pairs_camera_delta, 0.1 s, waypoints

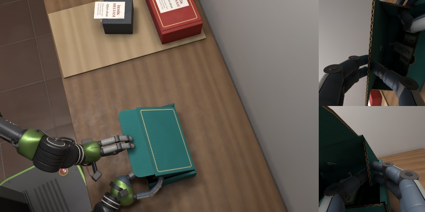R -4 223 1101, 93 -34 11, 36 92 -18, 0, tips 0 -7 145, 12 7 145, -12 9 145. L -93 116 1057, 93 -17 33, -24 40 89, 0, tips 0 5 144, 12 -11 146, -12 -10 146. Base. Camera 1208, 0 -35 -94

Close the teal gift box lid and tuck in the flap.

R: position x=+0 y=-1 z=-1 rotation rx=+0.2 ry=-0.2 rz=+0.1 thumb thumb_x=+0 thumb_y=+15 thumb_z=-8 index index_x=+0 index_y=-8 index_z=-3 middle middle_x=+0 middle_y=-8 middle_z=-3 | L: position x=+0 y=+8 z=+19 rotation rx=+3.5 ry=+12.3 rz=-4.1 thumb thumb_x=+0 thumb_y=-5 thumb_z=-2 index index_x=+0 index_y=+8 index_z=-3 middle middle_x=+0 middle_y=+7 middle_z=-3 | base forward=+0 left=+0 turn_left=+0.0
